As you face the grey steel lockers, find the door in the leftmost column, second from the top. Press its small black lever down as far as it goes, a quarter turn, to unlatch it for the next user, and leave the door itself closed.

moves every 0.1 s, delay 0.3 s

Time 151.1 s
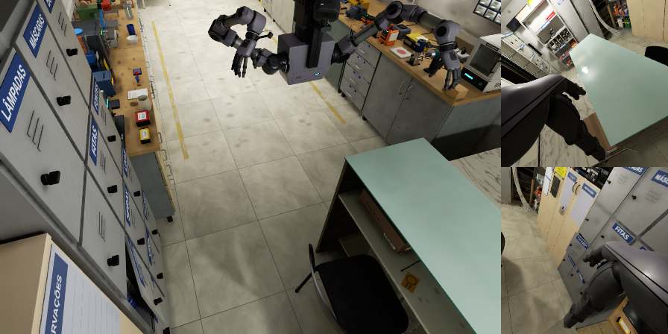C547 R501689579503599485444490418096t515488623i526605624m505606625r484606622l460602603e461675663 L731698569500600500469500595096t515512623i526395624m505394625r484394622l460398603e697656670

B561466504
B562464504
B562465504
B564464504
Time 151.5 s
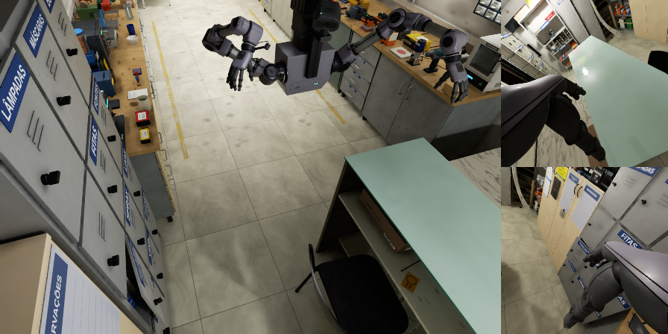C547 R497689554503599485445490417096t515488623i526605624m505606625r484606622l460602603e455675634 L727698546500600500468500595096t515512623i526395624m505394625r484394622l460398603e691656644

B565464504
B563464503
B563464503
B561466504
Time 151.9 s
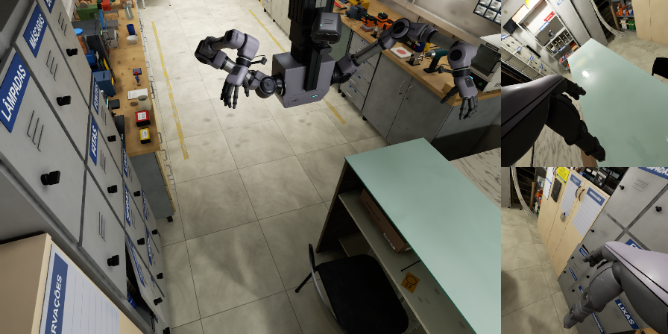C547 R492689518503599485446489416096t515488623i526605624m505606625r484606622l460602603e450675602 L722698513500600500467500594096t515512623i526395624m505394625r484394622l460398603e686656614

B559468504
B556469504
B554469503
B550472503
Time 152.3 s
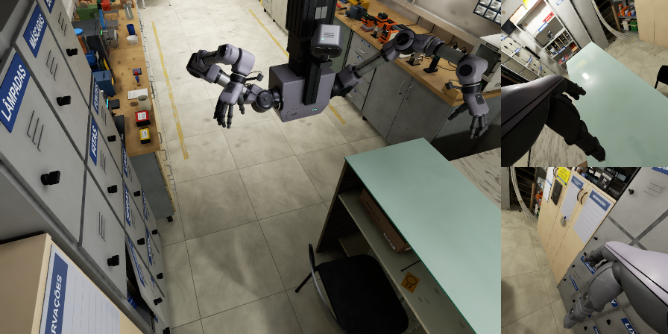C547 R488689487504599485447489416096t515488623i526605624m505606625r484606622l460602603e445675569 L718698484500600500466500594096t515512623i526395624m505394625r484394622l460398603e680656584

B547474503
B543476503
B537478502
B532481502
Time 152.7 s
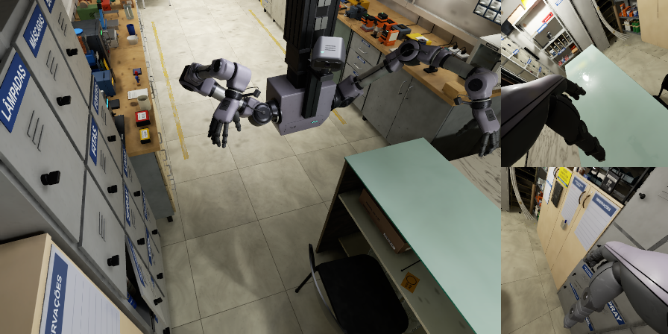C547 R485689460504599486448490415096t515488623i526605624m505606625r484606622l460602603e441675542 L715698460500600500465500594096t515512623i526395624m505394625r484394622l460398603e676656559

B527485502
B523488501
B517490501
B512493501
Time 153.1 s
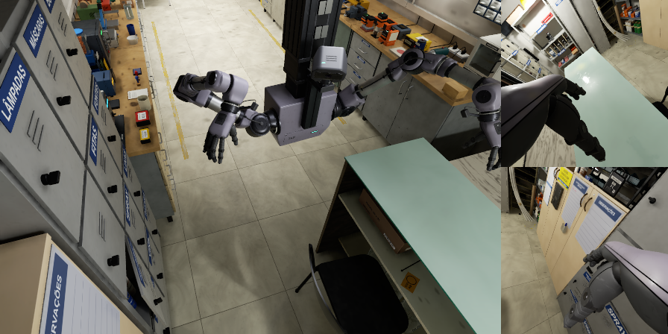C547 R482689442504599486448490415096t515488623i526605624m505606625r484606622l460602603e438675522 L713698443500600500464500593096t515512623i526395624m505394625r484394622l460398603e673656541

hold
hold
hold
hold
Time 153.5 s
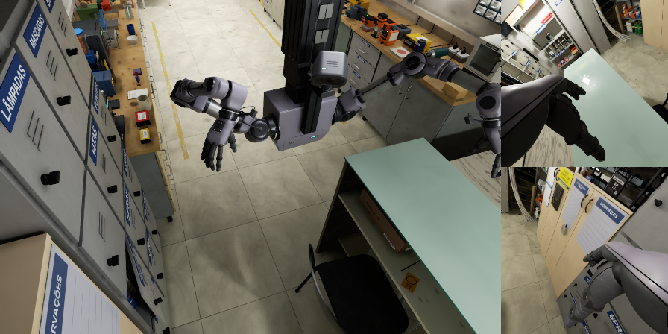C547 R482689434504599486449489415096t515488623i526605624m505606625r484606622l460602603e437675512 L712698436500600500464500593096t515512623i526395624m505394625r484394622l460398603e672656532

hold
R499500499
R496502493501503501500t500503501i500497501m500496500r500496500l501497501
R493504486501507501500t500507501i499493501m500493500r501493500l501495503
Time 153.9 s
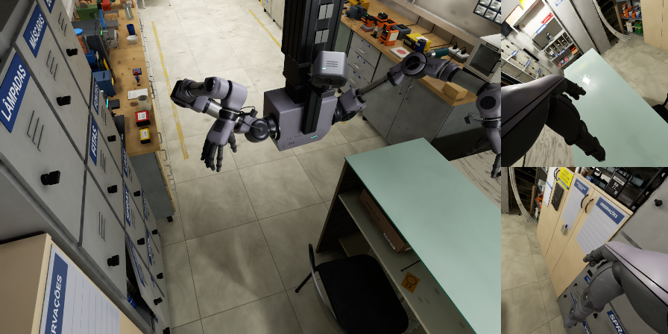C547 R482689434504599486449490415096t515488623i526605624m505606625r484606622l460602603e437675512 L712698436500600500464500593096t515512623i526395624m505394625r484394622l460398603e672656532

R487507478502512502500t500510501i499490501m500490500r501490500l501493503
R482511470503515504500t500511500i499490500m500489500r501490500l501494503
R478514464502518506500t500510500i499490500m500489500r501490500l501495502
R474517461502520508500t500510500i499490500m500489500r501490500l501494502
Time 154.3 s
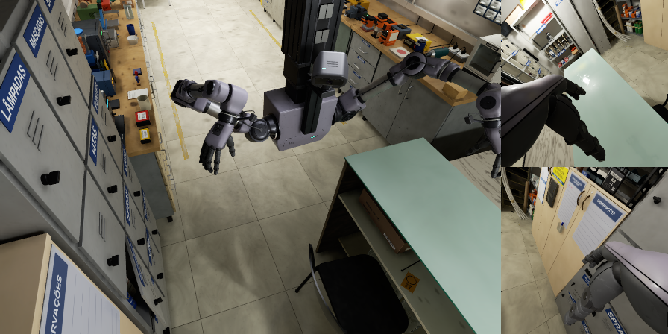C547 R479690430502599487443490419092t515493624i525600626m505601625r484601622l461598605e438674510 L712698436500600500464500593096t515512623i526395624m505394625r484394622l460398603e672656532

R471520461501520510500t500511500i499490500m500490500r501489500l502492502
R470521462500520511500t500511500i499490500m500489500r501489500l502491501
R469523463499520513500t500511500i499490500m500489500r501489500l502490501
R468523465498518515500t500510500i499489500m500489500r501489500l502490500
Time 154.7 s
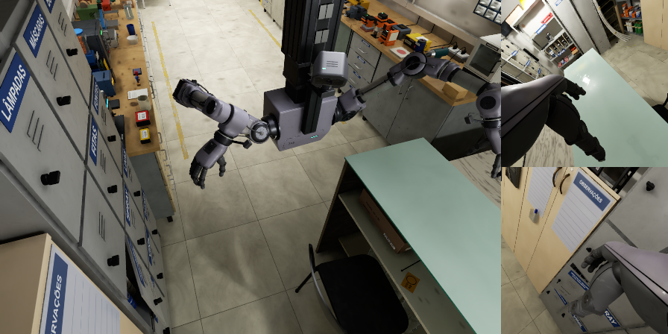C547 R470696417492599492426488434069t515504624i524588626m505589625r485589622l463591608e443666500 L712698436500600500464500593096t515512623i526395624m505394625r484394622l460398603e672656532

R467524467497517517500t500509500i499489500m500489500r501489500l502490500
R466524468497516519500t500508500i499494500m500495500r500495500l502490500
R467524469496514521500t500503500i500496500m500496500r500496500l501495500
R467524470495512522500t500503500l501496500
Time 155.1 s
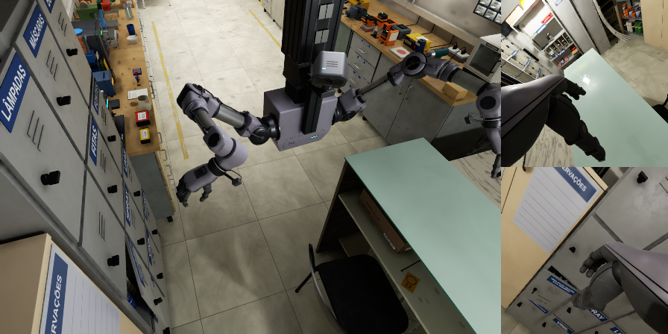C547 R456705401472596497414473457042t515518624i523575626m505575625r487575622l465579609e451661484 L712698436500600500464500593096t515512623i526395624m505394625r484394622l460398603e672656532

R468524472495510523500t500502499i500497499
R469524472495507525500t500508498i500495498m500497499
R473523474494504526500t500501500i500501500m500499500
R476522476494501525500i500502501m500501500
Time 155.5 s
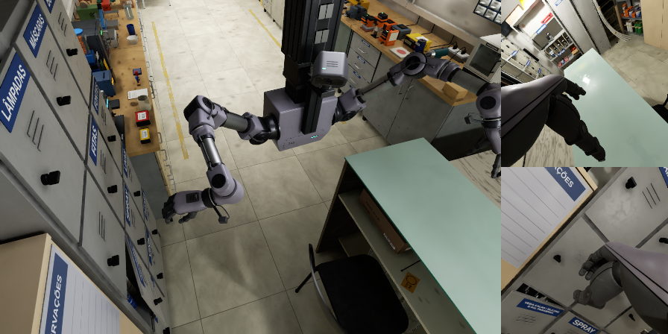C547 R439716387442582501420444480028t515525624i522568626m505568625r487568622l467569609e460663465 L712698436500600500464500593096t515512623i526395624m505394625r484394622l460398603e672656532

R480521478495498523500m500501500
R485518481496497521500
R490515485497496517500
R493512488498496512500
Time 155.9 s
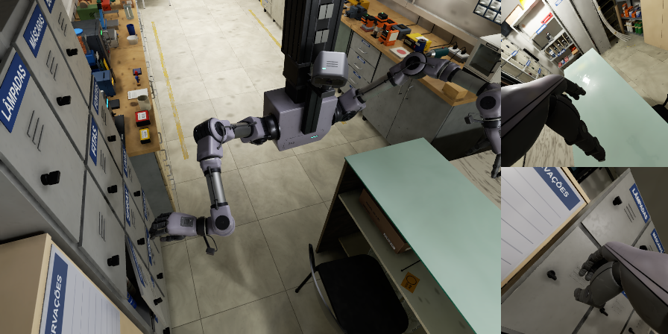C547 R426725376417556500445417489025t515527624i522567626m505567625r487567622l467569609e469672447 L712698436500600500464500593096t515512623i526395624m505394625r484394622l460398603e672656532

R495508492499497508500
R498505495499498505500
R499502498499499503500
R499501499
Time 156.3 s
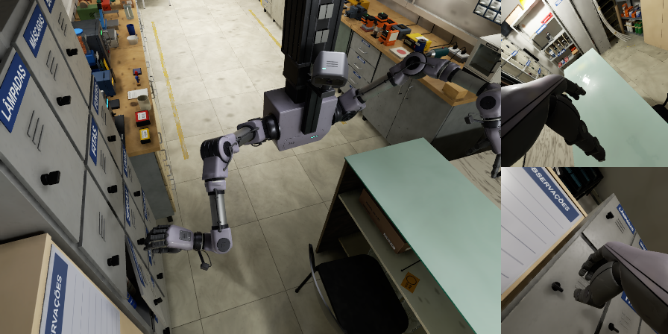C547 R421730370407536494465407490025t515527624i522567626m505567625r487567622l467569609e475683437 L712698436500600500464500593096t515512623i526395624m505394625r484394622l460398603e672656532

hold
hold
hold
R492502498500498500500
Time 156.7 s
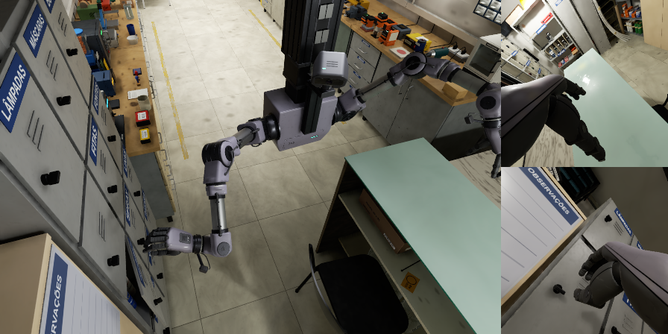C547 R421731369406532492469405491025t515527624i522567626m505567625r487567622l467569609e476686435 L712698436500600500464500593096t515512623i526395624m505394625r484394622l460398603e672656532

R482504496499496500500
R473506494498494499500
R467507491498493499500
R464509490498494500500
R465509491499495500500
